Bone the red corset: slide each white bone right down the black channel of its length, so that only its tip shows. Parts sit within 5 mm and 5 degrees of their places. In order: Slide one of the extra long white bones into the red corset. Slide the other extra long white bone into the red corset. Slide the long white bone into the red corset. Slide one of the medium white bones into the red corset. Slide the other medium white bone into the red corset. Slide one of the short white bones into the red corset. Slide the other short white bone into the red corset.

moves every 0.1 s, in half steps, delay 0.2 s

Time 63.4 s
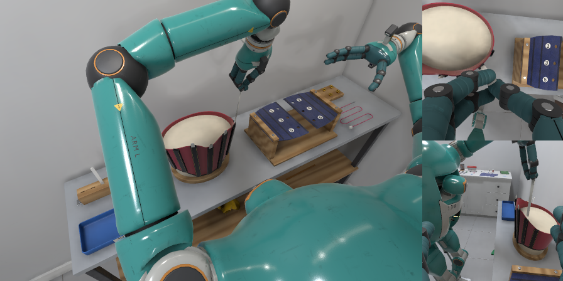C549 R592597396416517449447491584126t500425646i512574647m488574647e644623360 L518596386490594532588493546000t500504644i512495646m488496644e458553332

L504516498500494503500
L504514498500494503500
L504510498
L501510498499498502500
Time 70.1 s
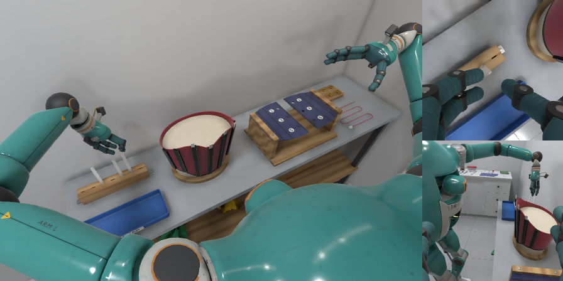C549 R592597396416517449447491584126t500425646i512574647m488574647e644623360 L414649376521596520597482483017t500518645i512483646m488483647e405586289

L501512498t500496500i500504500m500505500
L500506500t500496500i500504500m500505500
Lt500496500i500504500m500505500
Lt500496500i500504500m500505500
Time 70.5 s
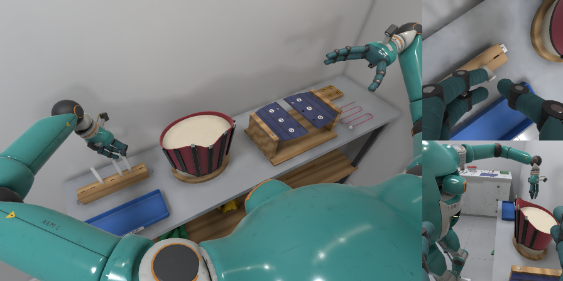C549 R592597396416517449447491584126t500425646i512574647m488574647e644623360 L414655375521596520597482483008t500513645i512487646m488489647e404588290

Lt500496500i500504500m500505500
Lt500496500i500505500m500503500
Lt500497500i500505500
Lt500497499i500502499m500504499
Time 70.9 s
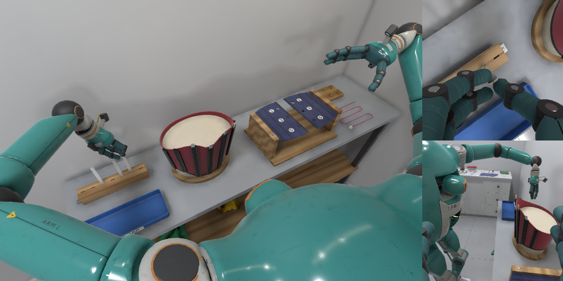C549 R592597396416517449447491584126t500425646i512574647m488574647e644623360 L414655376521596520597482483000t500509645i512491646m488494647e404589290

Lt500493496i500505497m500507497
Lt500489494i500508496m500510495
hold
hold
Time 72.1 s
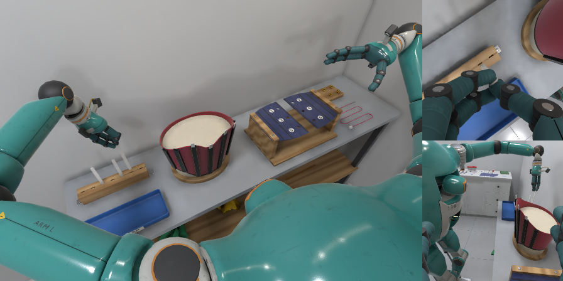C549 R592597396416517449447491584126t500425646i512574647m488574647e644623360 L415637375521596520597482482000t500505644i512495646m488498646e405583289

L553418479504520501500e504464485
L563426480506526499500
L569434479506530499500
L575438479507532498500
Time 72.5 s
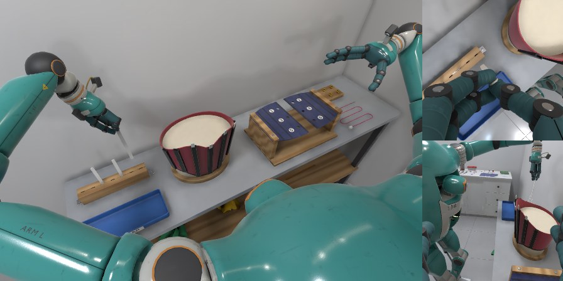C549 R592597396416517448447491584126t500425646i512574647m488574647e644623360 L425618371523595520594483470000t500505644i512495646m488498646e406575286

L578442481507532498500
L578444481507534498500
L578450481507534498500
L578454481507534501500
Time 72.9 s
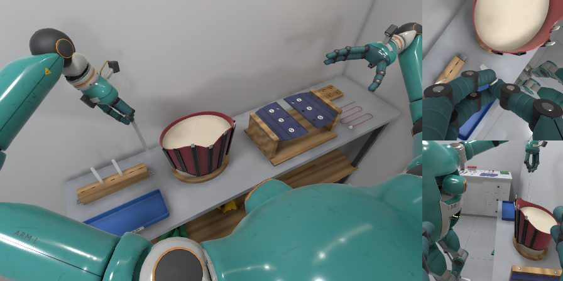C549 R592597396416517448447491584126t500425646i512574647m488574647e644623360 L441604366528594519584486447000t500505644i512495646m488498646e406572285

L566468482506528499500
L554482485504522498500e506488508
L536496491504516498500
L525502495503510500500
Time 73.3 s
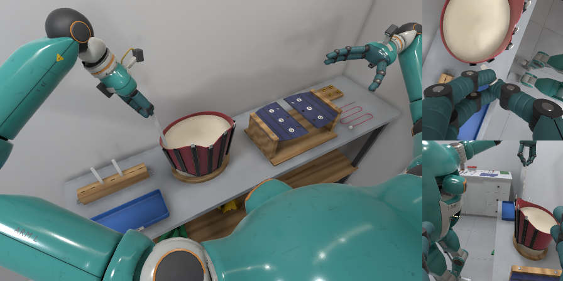C549 R592597396416517448447491584126t500425646i512574647m488574647e644623360 L457596361532593517569489429000t500505644i512495646m488498646e408569288

L513506497
hold
hold
hold
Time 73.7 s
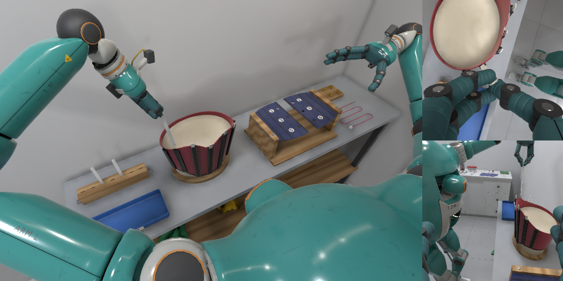C549 R592597396416517448447491584126t500425646i512574647m488574647e644623360 L461596360533593516565490424000t500505644i512495646m488498646e409568288

L501508496500498500500
L502516494501494498500
L502516494
L501510496500496500500
L500512500
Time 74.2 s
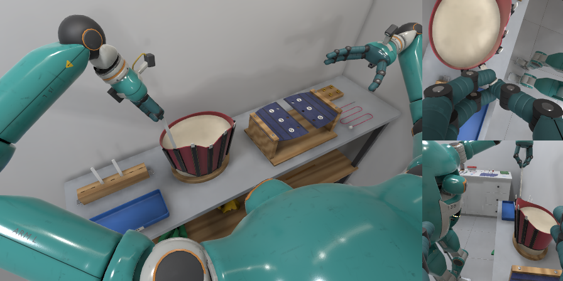C549 R592597396416517449447491584126t500425646i512574647m488574647e644623360 L461599359534593518567490426000t500505644i512495646m488498646e408568287

L500516503500500500500
L502516501
L502514501
hold
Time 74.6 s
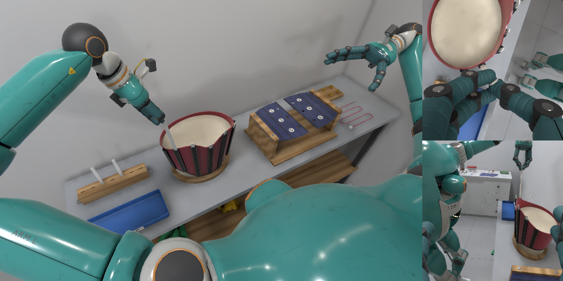C549 R592597396416517449447491584126t500425646i512574647m488574647e644623360 L462602359533593518567490427000t500505644i512495646m488498646e407569286

Lt500492496
L500500500
hold
L500502500
L500512503
L502526504
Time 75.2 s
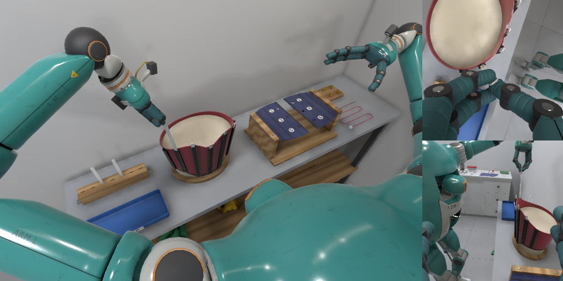C549 R592597396416517449447491584126t500425646i512574647m488574647e644623360 L462603359533593518567490427000t500505644i512495646m488498646e407570286

L503544505
L502556507
L502566507
L504572508e496516502
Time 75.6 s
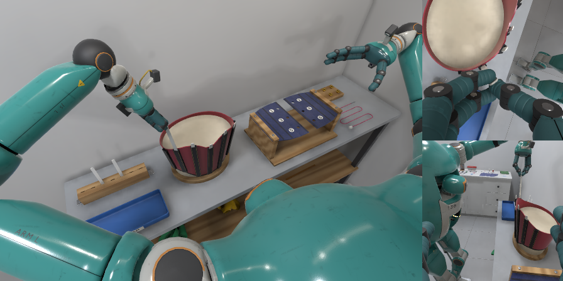C549 R592597396416517449447491584126t500425646i512574647m488574647e644623360 L462610360533593518567490427000t500505644i512495646m488498646e407572286

L505574509
L505572509
L504564508
L501556506
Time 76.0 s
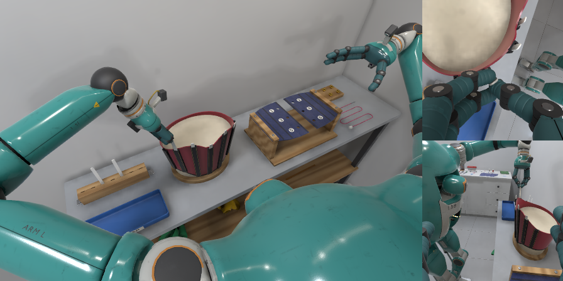C549 R592597396416517449447491584126t500425646i512574647m488574647e644623360 L463626362533593518567490427000t500505644i512495646m488498646e406576287

L502542504
L503530503
L502520501
L499512502t500491496
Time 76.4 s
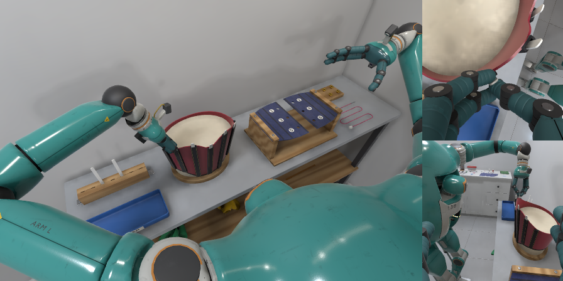C549 R592597396416517449447491584126t500425646i512574647m488574647e644623360 L464637364533593518567490427000t500505644i512495646m488498646e405581289

Lt500492496i500506497m500506497
Lt500491496m500507497
hold
hold
L500504497t500493497i500504499m500506498
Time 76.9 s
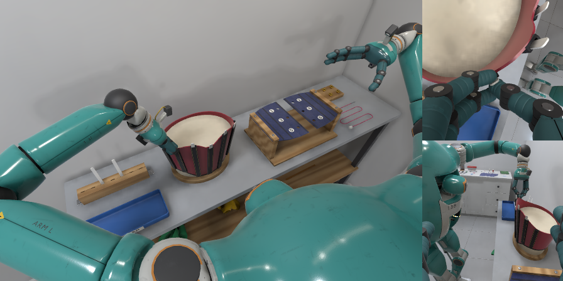C549 R592597396416517449447491584126t500425646i512574647m488574647e644623360 L464639364533592518568490427000t500504644i512496645m488498646e405582290

L500502497t500498499i500502500m500502499
L500498497t500501500i500499500m500499500
L501494496t500502500i500498500m500498500
L502484494t500504500i500497500m500497500
L497476495t500505500i500497499m500496499
L477470494499496502500t500513501i500488500m500488500
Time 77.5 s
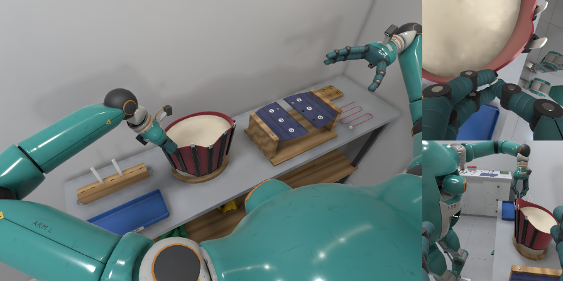C549 R592597396416517449447491584126t500425646i512574647m488574647e644623360 L464638364533593518568490427000t500506644i512493646m488497646e405582289

L453470495497488500500t500512501i500485500m500485501
L429484495496482502500t500510501i500486500m500487501
L413502496493480502500i500495500
L408514499494478501500i500501500e494498469
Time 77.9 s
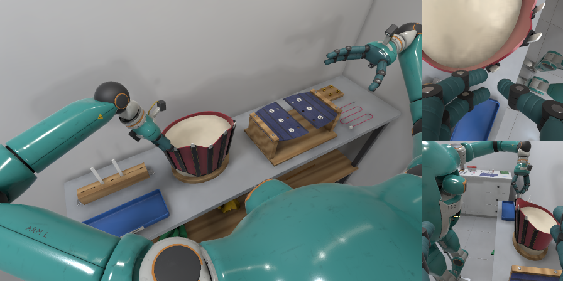C549 R592597396416517449447491584126t500425646i512574647m488574647e644623360 L459632363532593519571489430014t500516645i512483646m488487646e405580286

L409524500494478501500t500501500e496496476
L410530499493478502500i500502501
L410528499495478503500
L409530500495476503500
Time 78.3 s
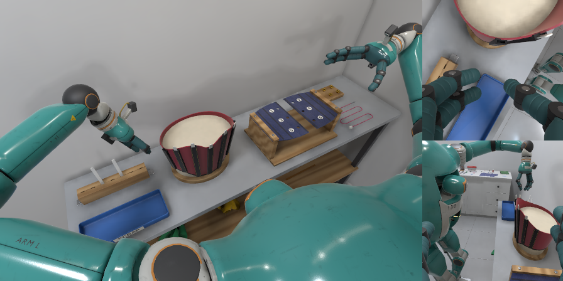C549 R592597396416517449447491584126t500425646i512574647m488574647e644623360 L439635363529594519581487443024t500521646i512479646m488480647e403579279

L409530500495478503500
L410532499493478502500
L410532499493478502500
L412532500495478503500
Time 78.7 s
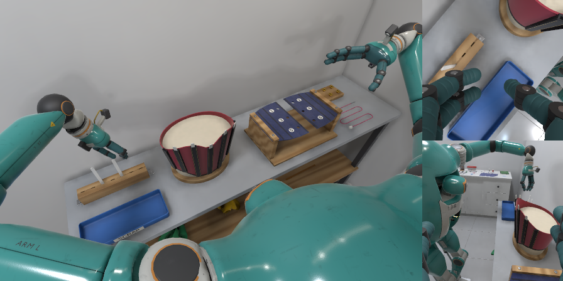C549 R592597396416517449447491584126t500425646i512574647m488574647e644623360 L419641363524595520590486458024t500521646i512479647m488480647e403581277

L415534500495478503500
L429532498496482502500
L444526498496486502500
L463518501497490503500
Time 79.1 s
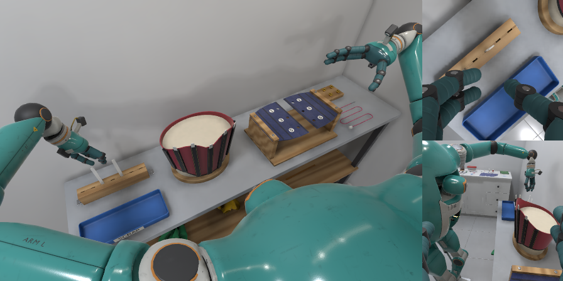C549 R592597396416517449447491584126t500425646i512574647m488574647e644623360 L399648363520596519596485475024t500521646i512480647m488480647e402585279

L476514501499494502500
hold
L497502500
hold
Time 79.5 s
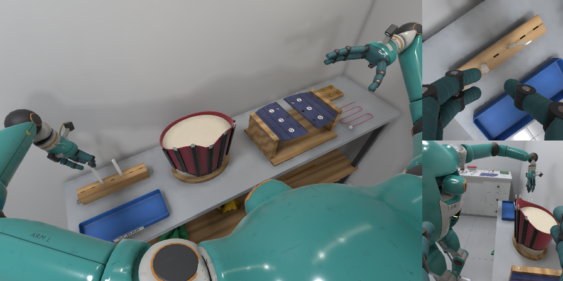C549 R592597396416517449447491584126t500425646i512574647m488574647e644623360 L390653364518597518597485483024t500521646i512480647m488480647e403588282

hold
L503516500t500496500i500505500m500504500
L503534500502498501500t500495500i500506500m500505500
L503540500t500495500m500505500e500506500
L500532500t500495500i500506500m500505500
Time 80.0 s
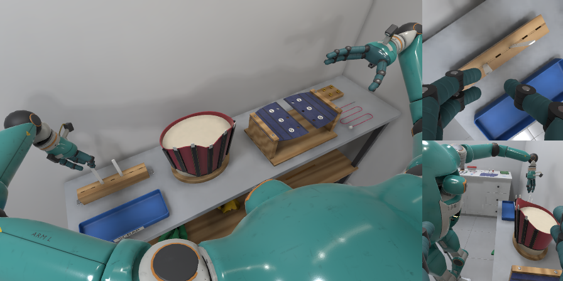C549 R592597396416517449447491584126t500425646i512574647m488574647e644623360 L390654364518597518597485483023t500521646i512480647m488480647e402588282

L500522500t500495500i500506500m500505500
L501514498t500495500i500506500m500505500
Lt500495500i500506500m500505500
L500502500t500495500i500506500m500505500
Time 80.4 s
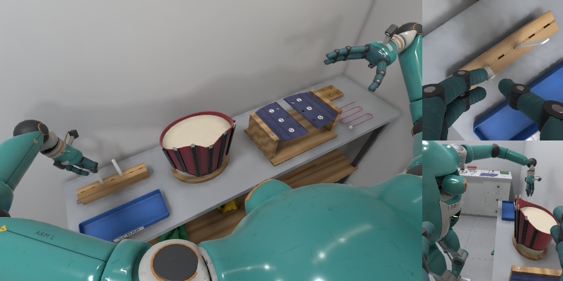C549 R592597396416517449447491584126t500425646i512574647m488574647e644623360 L390661364517597519598486484010t500514646i512487647m488486647e402590283

Lt500495500i500505500m500505500
Lt500495500m500506500
Lt500496498i500504498m500503498
Lt500493496i500507496m500505497
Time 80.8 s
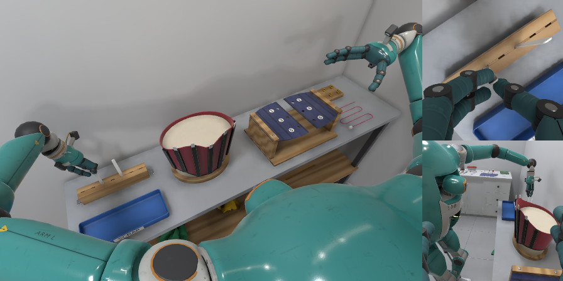C549 R592597396416517449447491584126t500425646i512574647m488574647e644623360 L390662364517597519598486484000t500508646i512494647m488492647e402590283

Lt500490494i500511495m500507496
Li500509496
hold
Lt500492496
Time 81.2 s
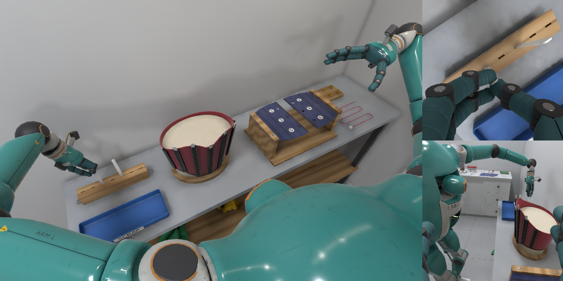C549 R592597396416517449447491584126t500425646i512574647m488574647e644623360 L390662364517597519598486484000t500505644i512496646m488496645e402590283

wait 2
L500486500
L500468500
L500448500
L502432501
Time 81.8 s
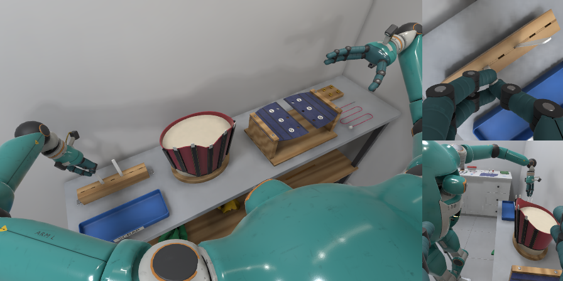C549 R592597396416517449447491584126t500425646i512574647m488574647e644623360 L390661364517597519598486484000t500505644i512496646m488497645e402590282

L515416504500498500500
L535408505500494500500
L559418507502488501500
L580434509502484501500
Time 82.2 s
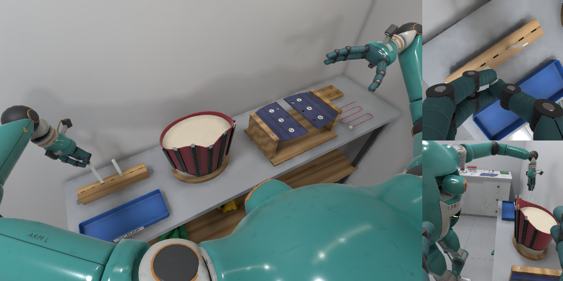C549 R592597396416517449447491584126t500425646i512574647m488574647e644623360 L392647364517597519598486484000t500505644i512496646m488497645e403585281

L590444510500480503500
L594446512502480501500
L594446512502482501500e508472509
L595448511502482501500
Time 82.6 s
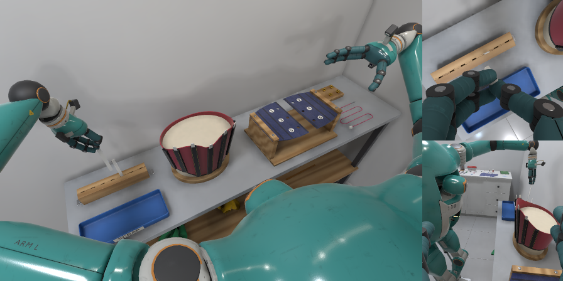C549 R592597396416517448447491584126t500425646i512574647m488574647e644623360 L408631365513597522599488495000t500505644i512496646m488497645e403578278

L595448511502480501500
L595450514500480500500
L595452516502478501500
L600458520502478501500
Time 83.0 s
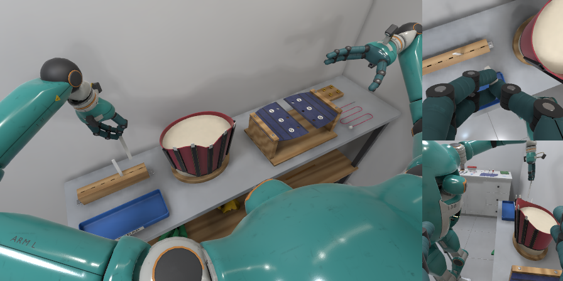C549 R592597396416517448447491584126t500425646i512574647m488574647e644623360 L428619367508597524599490510000t500505644i512496646m488497645e405573281

L601464526502476501500e531472567
L599470530500476503500
L601476534500474503500i500509496
L600480539502472501500
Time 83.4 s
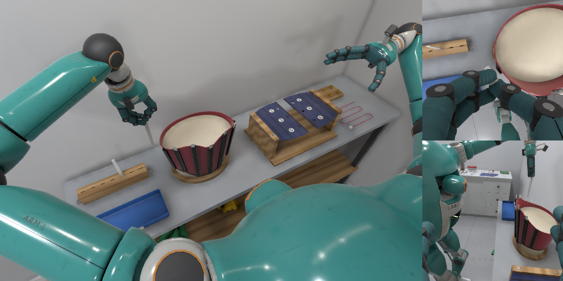C549 R592597396416517448447491584126t500425646i512574647m488574647e644623360 L450610371502597526596491526000t500505644i512496646m488497645e410568293

L598490542503472503500
L598496545503472503500e576474581
L598500547502472504500
L597502549502470504500
